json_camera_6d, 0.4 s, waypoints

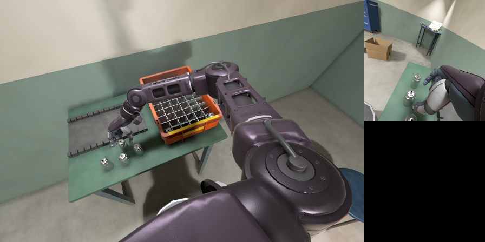R -226 79 567, 4 81 58, -99 12 -10, 28, tips 13 11 105, 13 68 106, 5 36 62, -9 35 55, -18 33 49. Base. Head -33 56. Camera 663, 0 -56 -83
{"arm": {"position": [-0.226, 0.079, 0.567], "rotation": [0.150, 0.568, -0.809, -0.988, 0.117, -0.100], "gripper": 0.028, "thumb": [0.013, 0.011, 0.105], "index": [0.013, 0.068, 0.106], "middle": [0.005, 0.036, 0.062], "ring": [-0.009, 0.035, 0.055], "little": [-0.018, 0.033, 0.049]}, "base": [0.000, 0.000, 0.000], "head": [-0.579, 0.976]}

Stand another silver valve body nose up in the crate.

{"arm": {"position": [-0.306, 0.125, 0.560], "rotation": [0.368, 0.601, -0.710, -0.925, 0.314, -0.213], "gripper": 0.029, "thumb": [0.013, 0.010, 0.105], "index": [0.013, 0.068, 0.106], "middle": [0.005, 0.036, 0.062], "ring": [-0.008, 0.034, 0.055], "little": [-0.018, 0.033, 0.049]}, "base": [0.000, 0.000, 0.000], "head": [-0.576, 0.976]}
